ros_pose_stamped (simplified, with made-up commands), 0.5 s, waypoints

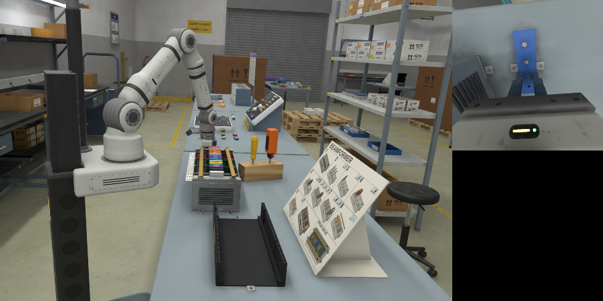R 489 184 27, 0 0 -100, 42 91 0, 22. Base. Camera -250 -1379 549, 46 85 -26, 88 -46 5
pose: {position: {x: 0.4891, y: 0.1835, z: 0.0270}, orientation: {x: -0.213, y: -0.977, z: 0.000, w: 0.001}}
gripper: {position: 0.0221}
base: {forward: 0.0000, left: 0.0000, turn_left: 0.000}

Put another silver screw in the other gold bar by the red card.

pose: {position: {x: 0.4889, y: 0.1835, z: 0.0275}, orientation: {x: -0.214, y: -0.977, z: -0.001, w: 0.000}}
gripper: {position: 0.0007}
base: {forward: 0.0005, left: 0.0000, turn_left: 0.000}
